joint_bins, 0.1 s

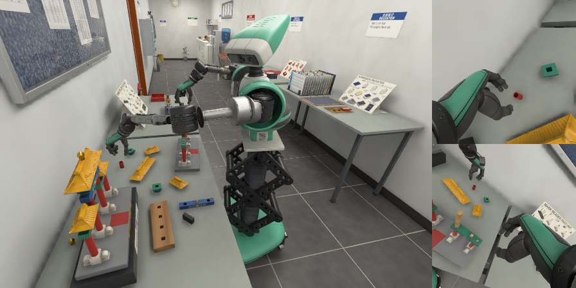R joints 68 81 -50 138 72 -73 44, 411 -214 262, 1 2 -100, 97 24 1, 34, tips 15 22 125, 24 72 125, 7 71 125, -10 40 66, -21 39 59. L joints 93 23 -106 61 70 -45 44, 689 117 98, -1 1 -100, -99 11 1, 40, tips 15 -19 124, 24 -74 125, 7 -75 126, -10 -41 66, -21 -39 59. Torso joints 262. Base. Camera 191 985 672, 2 -87 -50, -100 -4 3

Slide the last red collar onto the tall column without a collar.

124 139 127 124 129 136 126 90 128 128 128 128 128 128 128 128 128 128 128 128 128 128 128 124 124 129 121 129 132 124 107 128 128 128 128 128 128 128 128 128 128 128 128 128 128 128 128 128 128 128
